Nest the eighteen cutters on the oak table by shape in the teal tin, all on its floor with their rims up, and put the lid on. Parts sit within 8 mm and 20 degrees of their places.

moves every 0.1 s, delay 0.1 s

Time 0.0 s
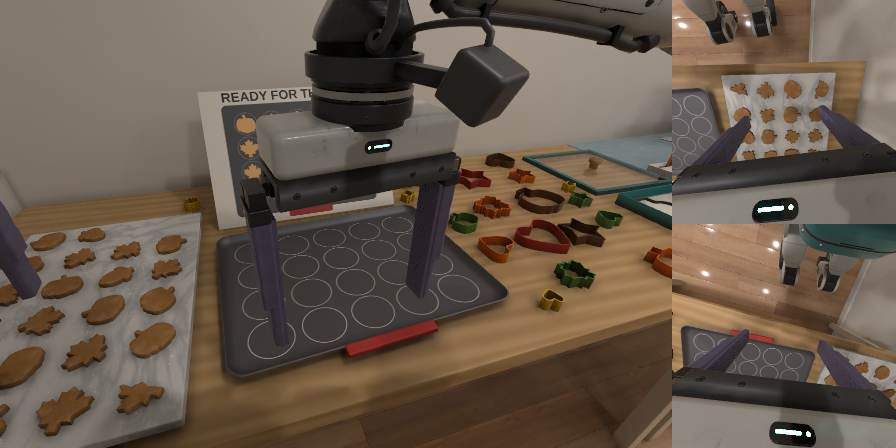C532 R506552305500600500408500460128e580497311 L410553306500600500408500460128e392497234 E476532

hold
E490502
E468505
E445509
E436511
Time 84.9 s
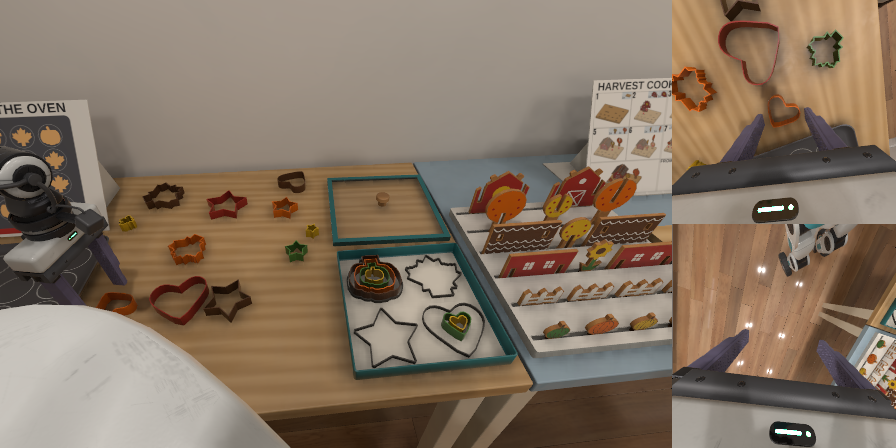C540 R610549214500600500473500596128e609516147 L398620344500600500489500401075e377524277 E540540

L500512500
L500509500e500506503
L500506500
L500503500
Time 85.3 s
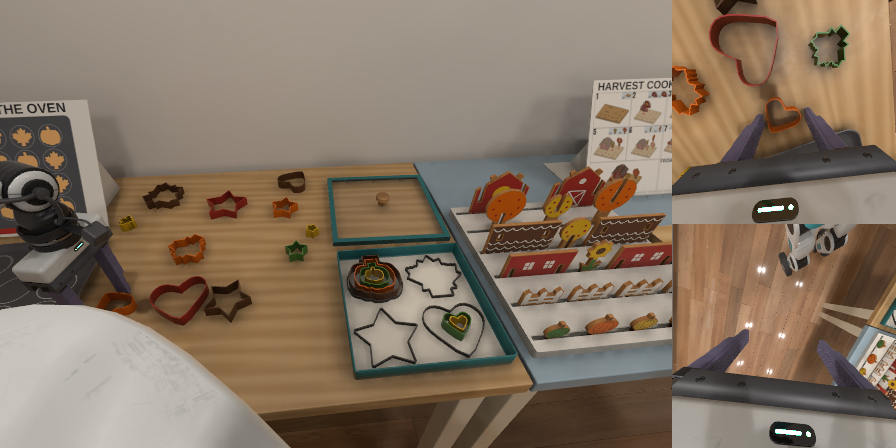C540 R610549214500600500473500596128e609516147 L398625343500600500489500401075e377525278 E540540

hold
L500501500
hold
hold
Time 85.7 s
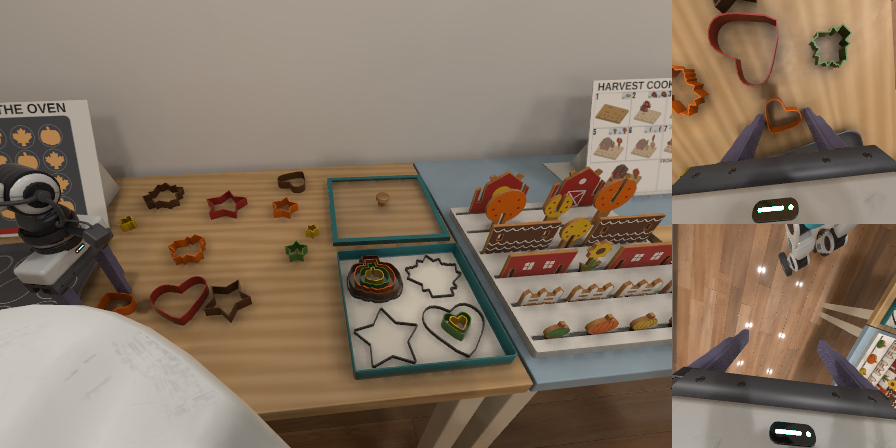C540 R610550214500600500473500596128e609516147 L398625344500600500489500401075e377526279 E540540

L501500500500500500478
hold
hold
hold
L499499500
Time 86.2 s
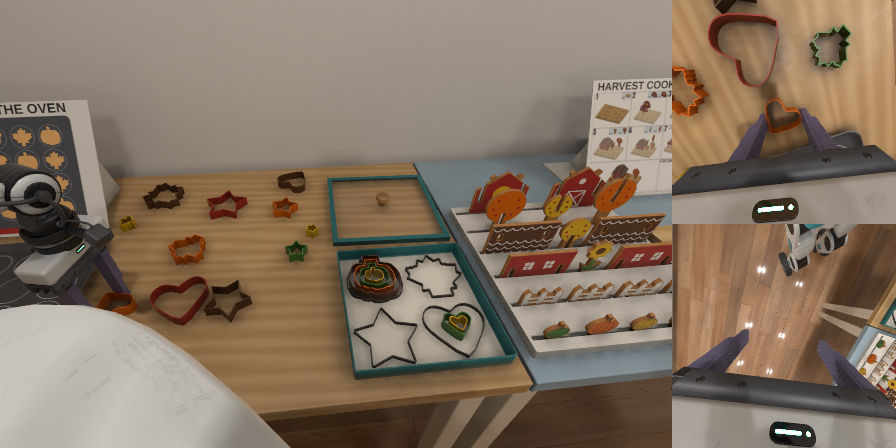C540 R610550214500600500473500596128e609516147 L398625344500600500489500401061e377526279 E540540

L499495500
L500488500500500500492
L502477500
L505469499500498500500
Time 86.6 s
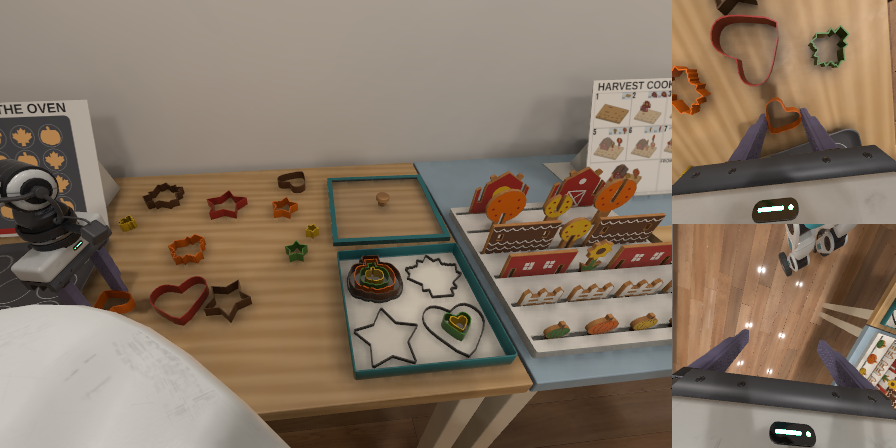C540 R610549214500600500473500596128e609516147 L398623344500600500489500401060e377525278 E540540

L518471498499492500500
L534478499499485500500e501500507
L550488498500478500500e503503517
L562496497500473500500e505506528
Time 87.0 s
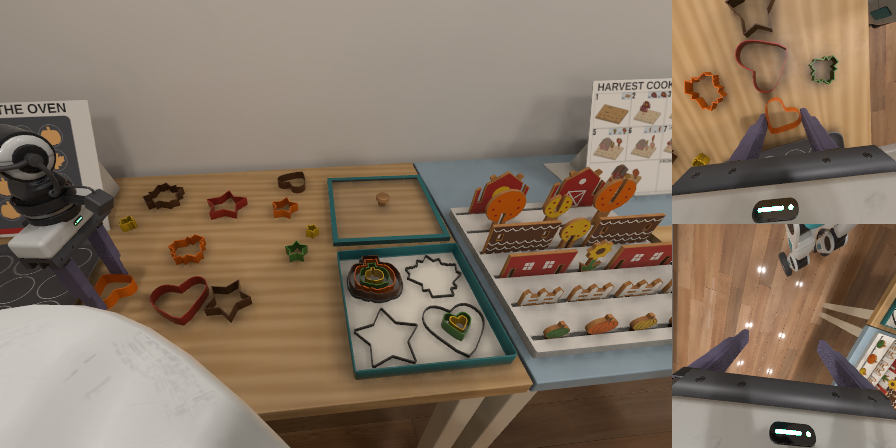C540 R610550214500600500473500596128e609516147 L406611343500600500501500400060e377523277 E540540

L567500497500470500500
L568500498500469499500
L568500496500469499500
L568500496500470499500
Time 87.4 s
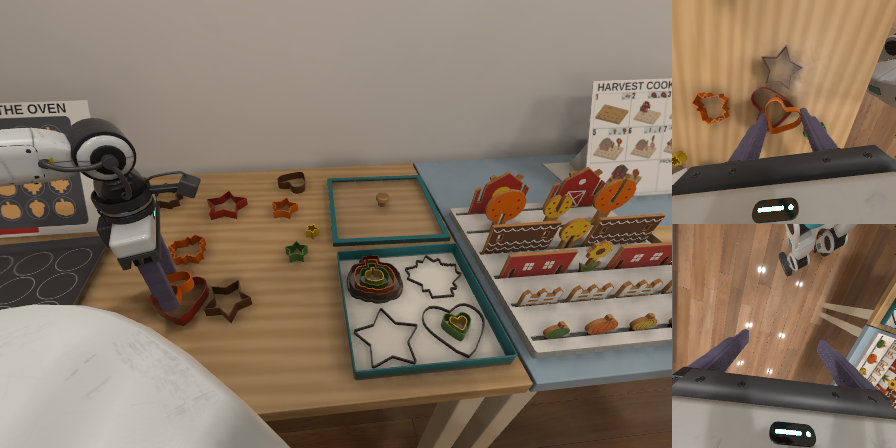C540 R610550214500600500473500596128e609516147 L435610342499600500544500410060e381526293 E540540

L567501497500470499500
L567500497500469499500
L568500497500469499500
L568500497500469500500
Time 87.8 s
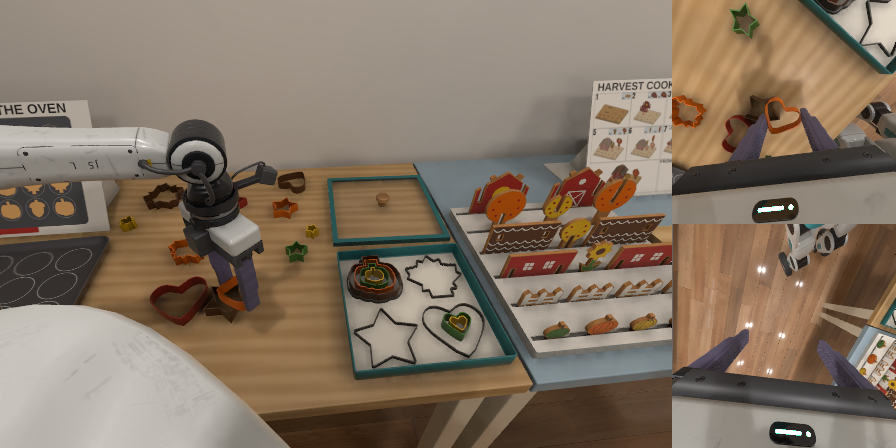C540 R610550214500600500473500596128e609516147 L465610340500600500579500439060e395533316 E540540

L568500496500469500500
L568500496501470499500e562511535
L568500497501470499500e563508528
L567499497501470499500
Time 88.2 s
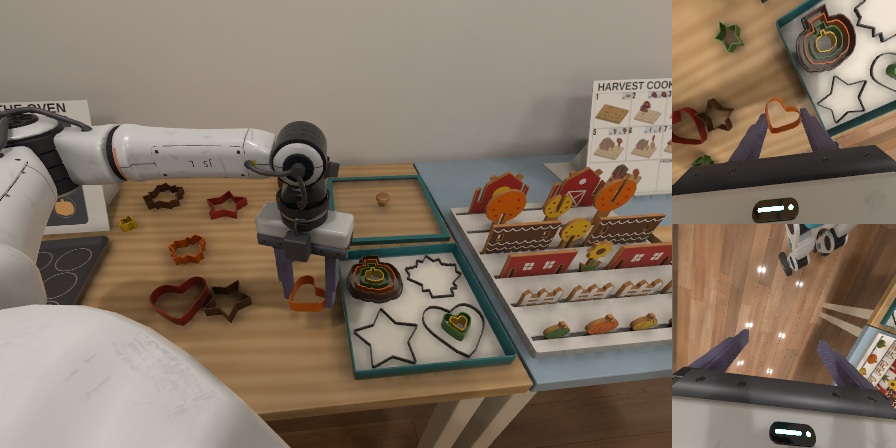C540 R610550214500600500473500596128e609516147 L495610338499600499598501481060e421541335 E540540

L568500496500470499500
L568500497500470499500
L568500497501469499500
L567500497501470499500
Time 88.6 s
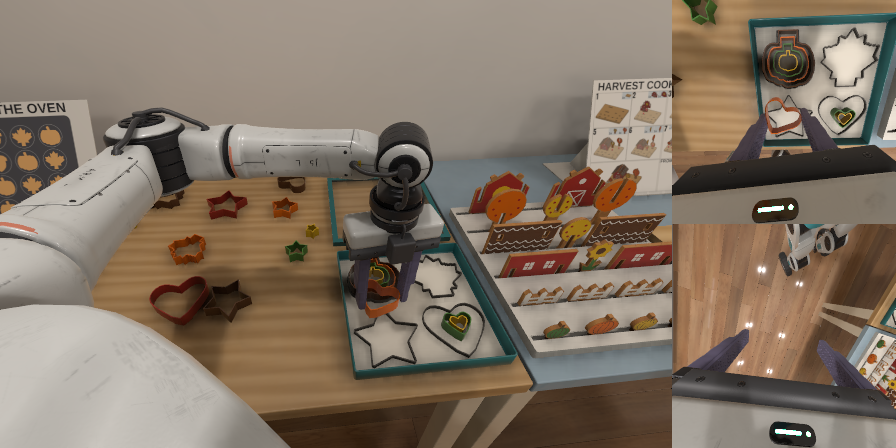C540 R610549214500600500473500596128e609516147 L525610337499600499596501527060e451545342 E540540

L562500497501472499500
L554502498501476499500
L537509499501484498500
L519515500501491498500
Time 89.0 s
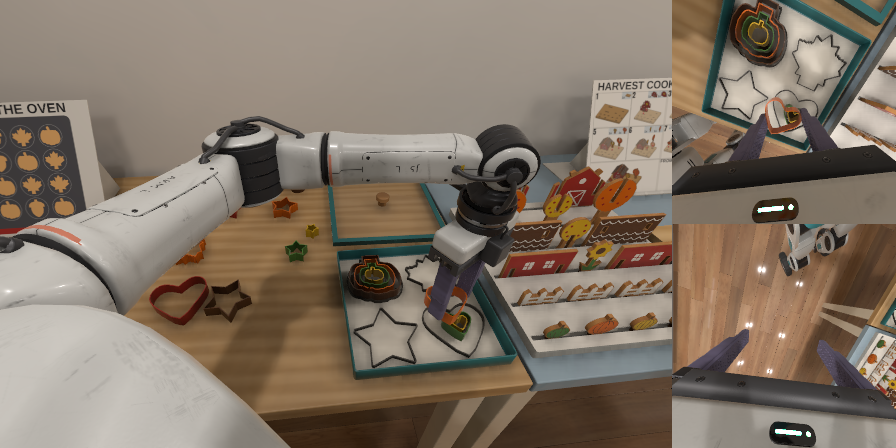C540 R610549214500600500473500596128e609516147 L552610335499600499577502564060e478546338 E540540

L507515501
L502511501
L500506501500500500500
hold
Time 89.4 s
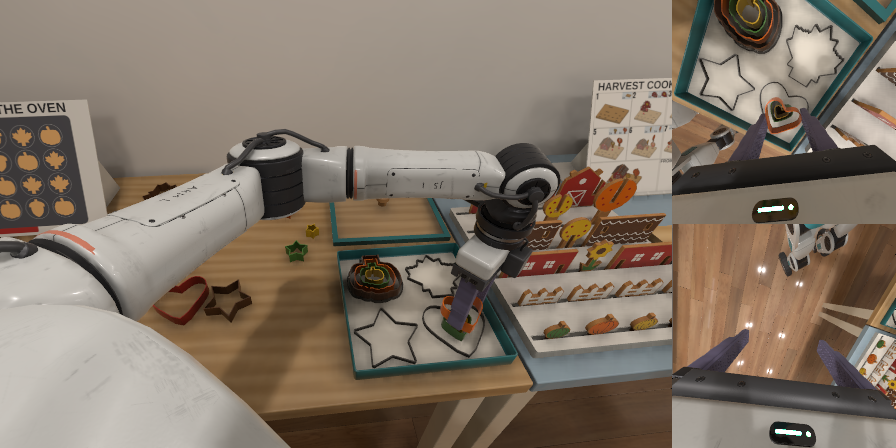C540 R610549214500600500473500596128e609516147 L558615335500600500571500570060e482549336 E540540

hold
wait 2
L499501499500499500500
L499503499
L499506500
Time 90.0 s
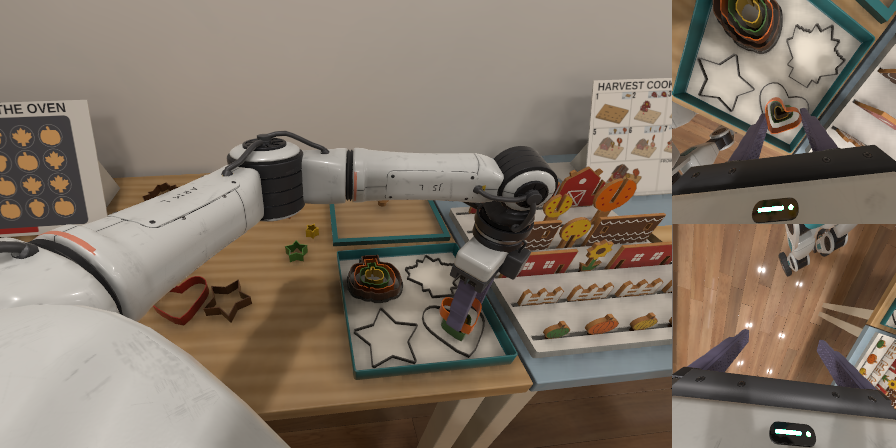C540 R610549214500600500473500596128e609516147 L557616335500600500571500571060e482549336 E540540

L500509500
L500510500
L500510500
L500510500
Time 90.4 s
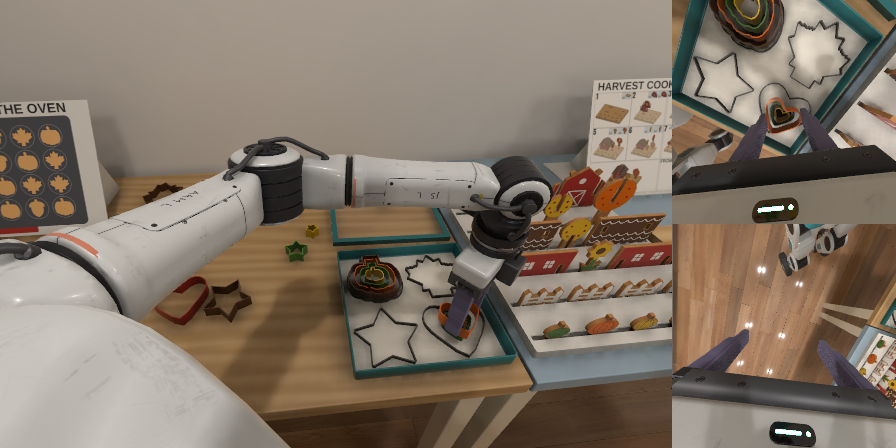C540 R610549214500600500473500596128e609516147 L557620335500600500571500571060e482551335 E540540

L500510500
L500508500
L500505500
hold
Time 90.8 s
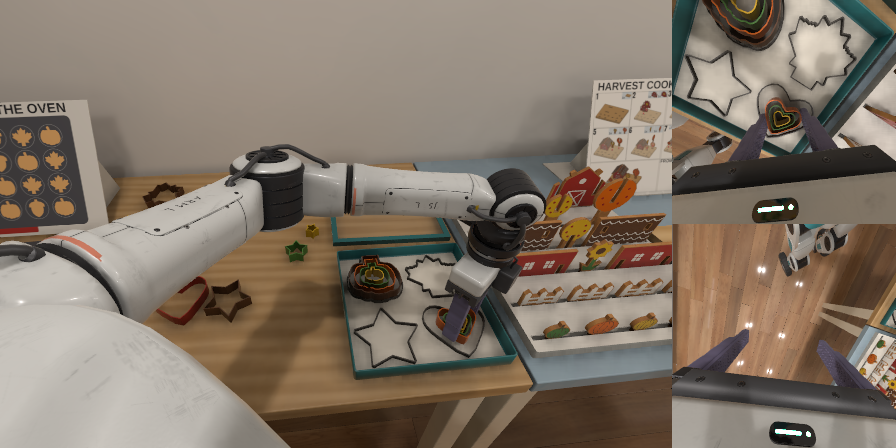C540 R610549214500600500473500596128e609516147 L557624335500600500571500571060e482552335 E540540

hold
L500501500500500500511
hold
hold
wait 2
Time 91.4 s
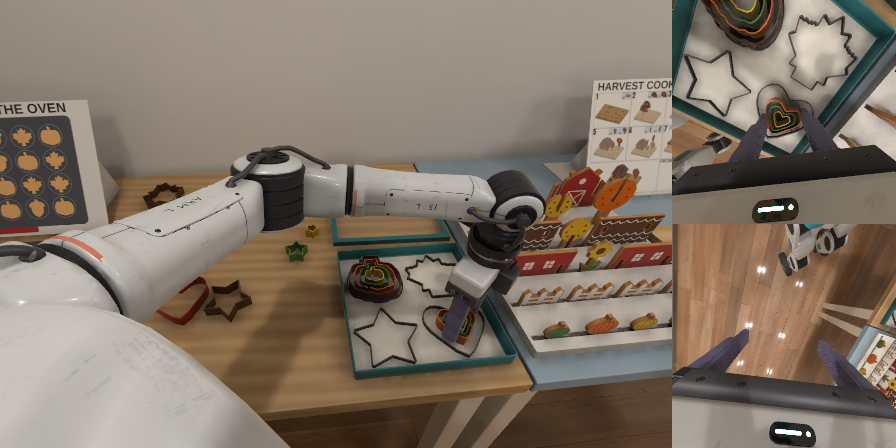C540 R610549214500600500473500596128e609516147 L557624335500600500571500571068e482553335 E540540

hold
L500497500
L500493500
L500484500
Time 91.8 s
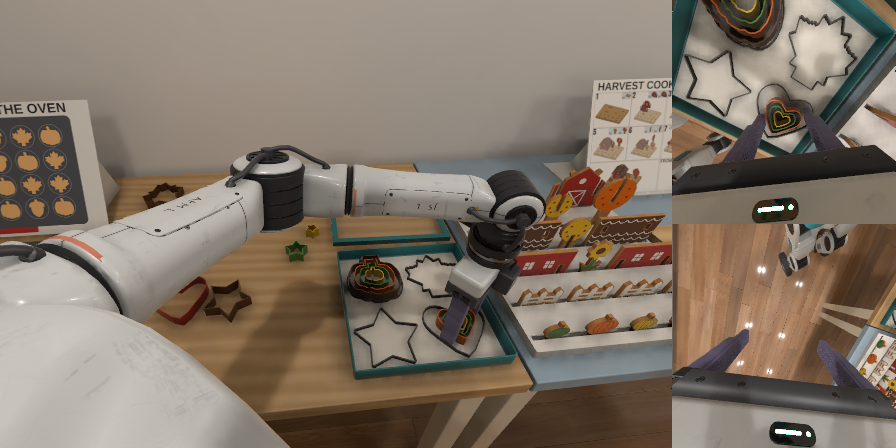C540 R610549214500600500473500596128e609516147 L557624335500600500571500571071e482553335 E540540

L499474501
L491472504500499500500
L479478508500498502500
L464487514500496503500
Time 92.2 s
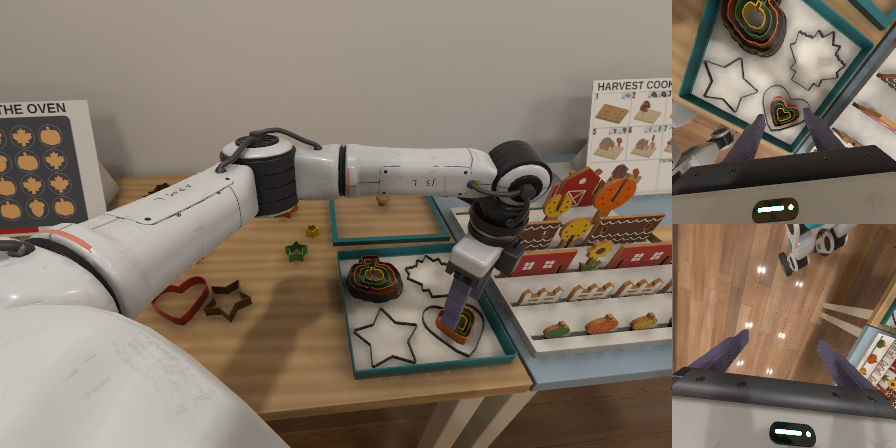C540 R610550214500600500473500596128e609516147 L554613336500600500570500572071e480548337 E540540

L451494519501495503500
L442499522501495504500
L439501523501495505500e452494507
L439500524500494505500
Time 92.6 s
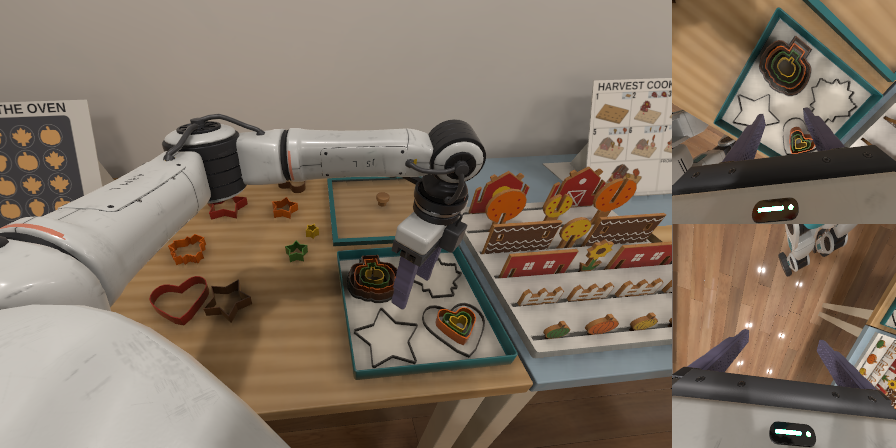C540 R610549214500600500473500596128e609516147 L532611345495600502564502577071e463546341 E540540

L439500524501494505500
L439500523501495505500
L440500523501495505500
L440500524501494505500
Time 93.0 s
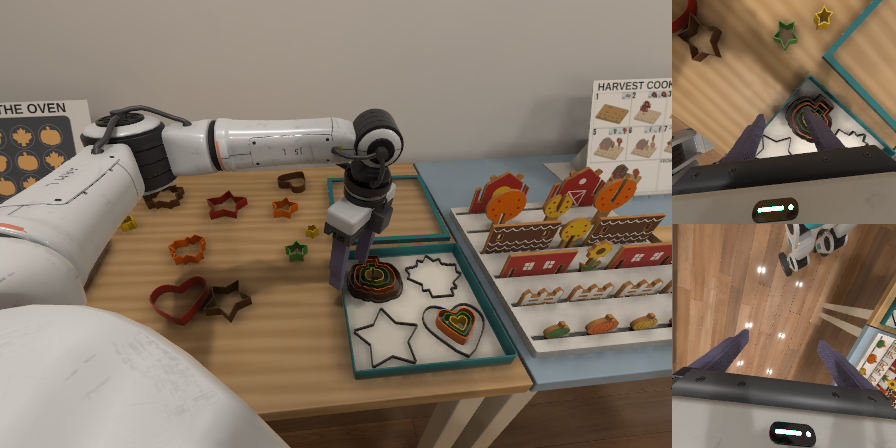C540 R610550214500600500473500596128e609516147 L505611356488599503557505582071e441544341 E540540

L439501524502494505500
L439500524502494505500
L439500523502495505500
L440500523502495505500
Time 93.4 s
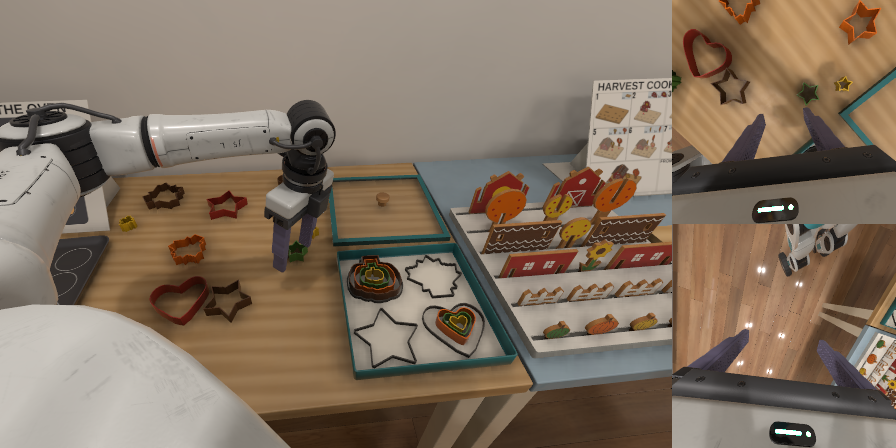C540 R610550214500600500473500596128e609516147 L478611366481598504549506587071e423541336 E540540

L440500524502494504500
L439500524502494504500
L439500524503495504500
L440500524503495505500
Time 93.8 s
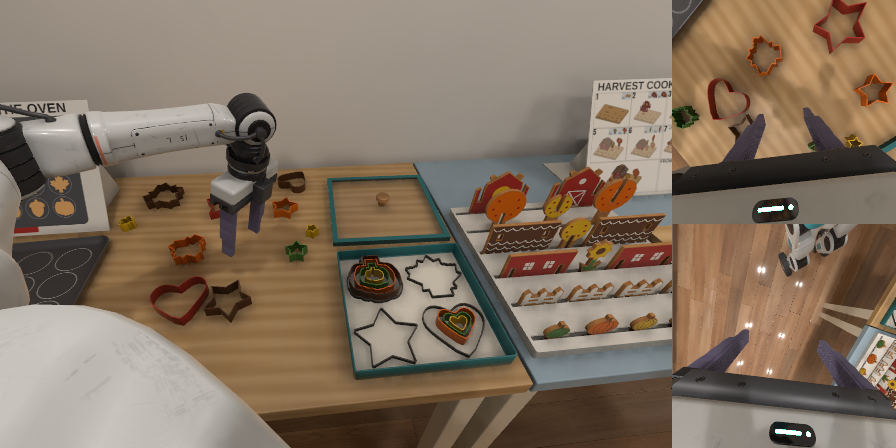C540 R610550214500600500473500596128e609516147 L451611377475597505542506591071e409539329 E540540

L440500524503494505500
L440499524503495504500
L439499523503495504500
L439500523503495505500
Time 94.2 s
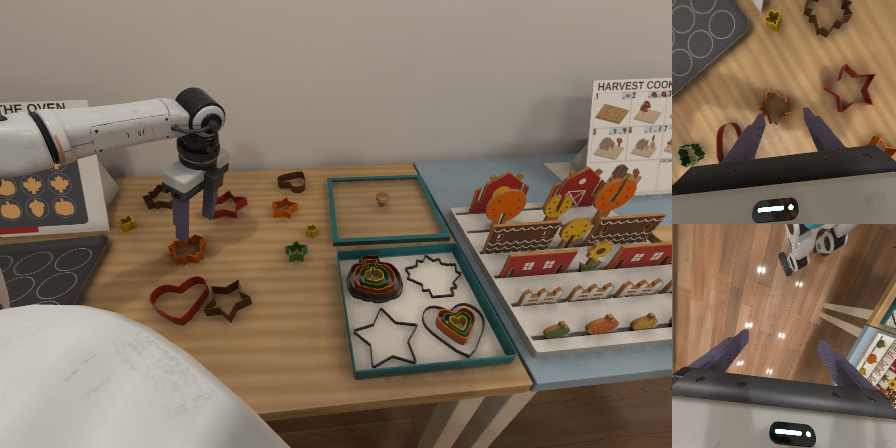C540 R610550214500600500473500596128e609516147 L424611387469595506534505594071e402537323 E540540

L440500524503495504500
L440500524503495504500
L440500524504495505500
L443500523504495504500
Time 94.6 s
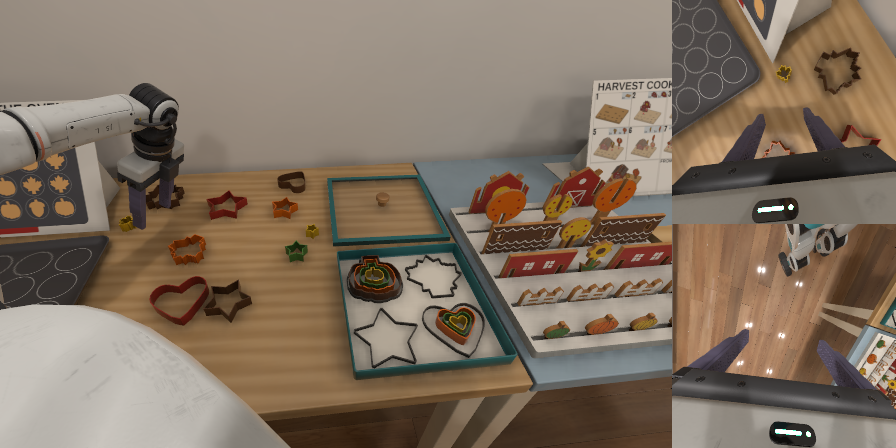C540 R610550214500600500473500596128e609516147 L397611398463593507526503597071e400536322 E540540

L448500521504496504500
L460500517503497504500
L477500510502498502500e508500508
L491503506
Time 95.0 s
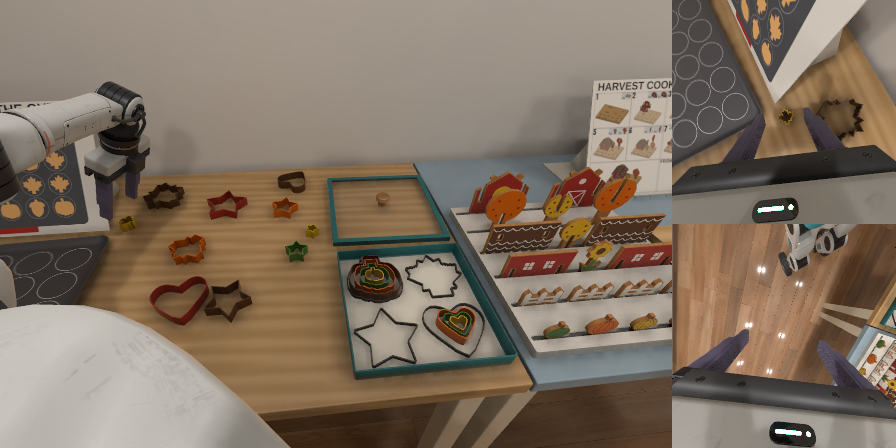C540 R610549214500600500473500596128e609516147 L376611405458590508519501598071e404539325 E540540

L498509503501500501500
L501513501
L501511501
L501507500
